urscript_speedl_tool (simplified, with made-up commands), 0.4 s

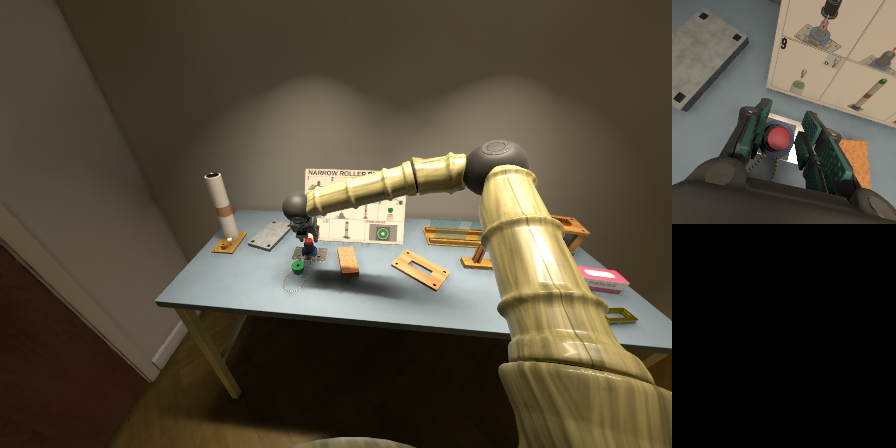R -104 515 691, 3 84 55, 100 1 -7, 42. Head -11 34. Camera 609, 0 56 83, 100 0 0

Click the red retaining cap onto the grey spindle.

speedl(in_tool([0.024, -0.001, -0.034, 0.00, 0.00, 0.00]), a=5)
rq_move(159)
set_head([0.00, 0.00])
